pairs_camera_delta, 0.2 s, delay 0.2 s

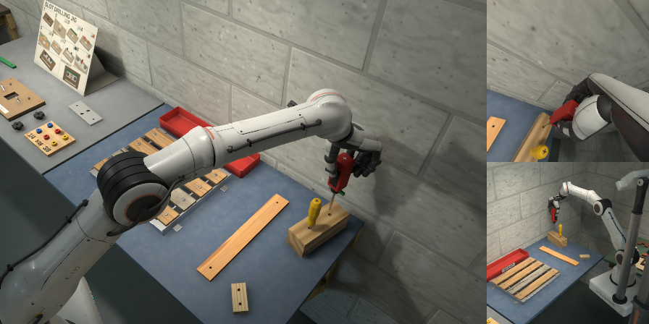R 264 17 1044, -1 71 70, 80 -41 44, 36, tips 22 39 176, 30 96 178, 6 96 178, -18 89 173, -39 91 155. Base. Camera 1875, 2 -71 -71

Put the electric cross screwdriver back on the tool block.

position x=+4 y=+4 z=+1 rotation rx=+0.4 ry=+0.3 rz=-0.2 grip=-15 thumb thumb_x=+4 thumb_y=+34 thumb_z=-11 index index_x=-1 index_y=-22 index_z=-6 middle middle_x=+0 middle_y=-11 middle_z=-4 ring ring_x=+0 ring_y=+1 ring_z=+0 | base forward=+0 left=+0 turn_left=+0.0
